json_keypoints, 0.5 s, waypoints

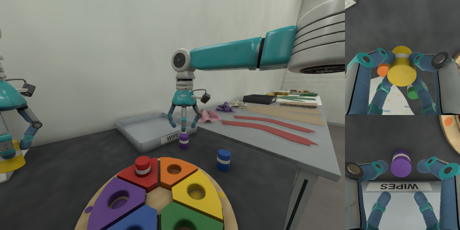R 566 -74 94, -1 0 -100, 16 99 0, 53, tips 0 -34 123, 34 0 123, 0 33 123, -33 0 123. L 384 297 121, -1 0 -100, 84 -54 -1, 29, tips 0 20 123, 22 0 123, 0 -22 123, -21 0 123. Base. Camera 171 -6 242, 96 -6 -27, -7 -100 0
{"right": {"points": [567.0, -73.5, 213.7, 560.3, -110.0, 93.8, 572.2, -37.7, 93.6], "thumb": [0.0, -33.5, 122.7], "index": [33.7, 0.0, 123.2], "middle": [0.0, 33.1, 122.9], "ring": [-33.4, 0.0, 122.9]}, "left": {"points": [385.4, 297.1, 241.5, 404.4, 283.3, 121.3, 363.4, 309.9, 121.7], "thumb": [0.0, 20.3, 123.1], "index": [21.5, 0.0, 122.9], "middle": [0.0, -22.0, 122.8], "ring": [-20.8, 0.0, 123.0]}, "base": [0.0, 0.0, 0.000]}

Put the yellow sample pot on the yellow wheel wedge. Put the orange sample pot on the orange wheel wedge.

{"right": {"points": [568.6, -75.1, 205.9, 562.2, -111.8, 86.0, 574.0, -39.4, 85.7], "thumb": [0.0, -33.6, 122.7], "index": [33.4, 0.0, 123.2], "middle": [0.0, 32.6, 122.7], "ring": [-33.5, 0.0, 122.8]}, "left": {"points": [367.3, 104.4, 240.6, 380.6, 95.5, 120.5, 352.1, 114.0, 120.8], "thumb": [0.0, 12.2, 120.0], "index": [7.5, -2.0, 116.9], "middle": [3.0, -8.0, 116.8], "ring": [-9.6, -2.0, 118.0]}}
